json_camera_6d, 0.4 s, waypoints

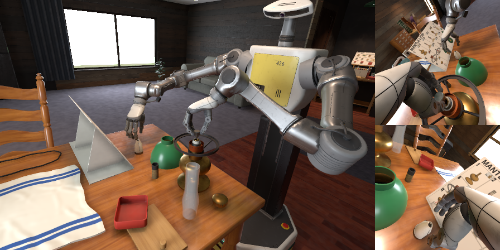R -250 44 1010, -5 91 40, -26 38 -89, 54, tips 13 16 134, 25 86 136, 7 85 135, -11 87 132. L 38 22 762, -5 92 39, 98 12 -16, 18, tips 16 -34 134, 25 -68 136, 6 -68 135, -11 -63 132. Base. Camera 1317, 5 -92 -40
{"right": {"position": [-0.250, 0.044, 1.010], "rotation": [0.964, 0.148, -0.222, -0.262, 0.376, -0.889], "gripper": 0.054, "thumb": [0.013, 0.016, 0.134], "index": [0.025, 0.086, 0.136], "middle": [0.007, 0.085, 0.135], "ring": [-0.011, 0.087, 0.132]}, "left": {"position": [0.038, 0.022, 0.762], "rotation": [0.192, -0.377, 0.906, 0.980, 0.117, -0.159], "gripper": 0.018, "thumb": [0.016, -0.034, 0.134], "index": [0.025, -0.068, 0.136], "middle": [0.006, -0.068, 0.135], "ring": [-0.011, -0.063, 0.132]}, "base": [0.000, 0.000, 0.000]}

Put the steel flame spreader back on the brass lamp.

{"right": {"position": [-0.249, 0.045, 1.008], "rotation": [0.964, 0.148, -0.222, -0.262, 0.376, -0.889], "gripper": 0.053, "thumb": [0.013, 0.016, 0.134], "index": [0.025, 0.085, 0.135], "middle": [0.007, 0.085, 0.135], "ring": [-0.011, 0.086, 0.132]}, "left": {"position": [0.039, 0.022, 0.760], "rotation": [0.192, -0.377, 0.906, 0.980, 0.117, -0.159], "gripper": 0.003, "thumb": [0.013, -0.053, 0.128], "index": [0.023, -0.055, 0.131], "middle": [0.006, -0.062, 0.133], "ring": [-0.011, -0.063, 0.132]}, "base": [0.000, 0.000, 0.000]}
